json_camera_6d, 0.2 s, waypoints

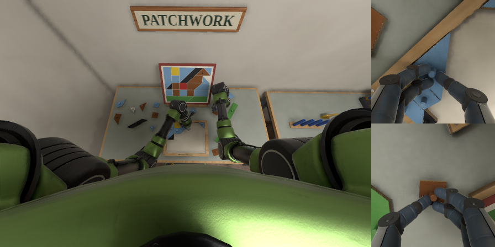R 235 -100 932, -11 32 94, -92 -40 2, 2, tips 0 -11 145, 12 11 148, -12 5 145. L -10 18 893, -7 28 96, 69 71 -16, 3, tips 0 11 145, 12 -13 147, -12 -5 145. Base. Head -2 69. Camera 1674, 0 -36 -93
{"right": {"position": [0.235, -0.100, 0.932], "rotation": [-0.381, 0.862, -0.333, -0.918, -0.396, 0.024], "gripper": 0.002, "thumb": [0.000, -0.011, 0.145], "index": [0.012, 0.011, 0.148], "middle": [-0.012, 0.005, 0.145]}, "left": {"position": [-0.010, 0.018, 0.893], "rotation": [0.723, -0.646, 0.245, 0.687, 0.710, -0.155], "gripper": 0.003, "thumb": [0.000, 0.011, 0.145], "index": [0.012, -0.013, 0.147], "middle": [-0.012, -0.005, 0.145]}, "base": [0.000, 0.000, 0.000], "head": [-0.037, 1.199]}

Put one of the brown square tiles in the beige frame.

{"right": {"position": [0.227, -0.104, 0.902], "rotation": [-0.310, 0.888, -0.339, -0.943, -0.334, -0.013], "gripper": 0.000, "thumb": [0.000, -0.007, 0.143], "index": [0.012, 0.004, 0.145], "middle": [-0.012, 0.005, 0.145]}, "left": {"position": [-0.010, 0.018, 0.893], "rotation": [0.723, -0.646, 0.245, 0.687, 0.710, -0.155], "gripper": 0.009, "thumb": [0.000, 0.014, 0.145], "index": [0.012, -0.016, 0.147], "middle": [-0.012, -0.009, 0.145]}, "base": [0.000, 0.000, 0.000], "head": [-0.037, 1.199]}
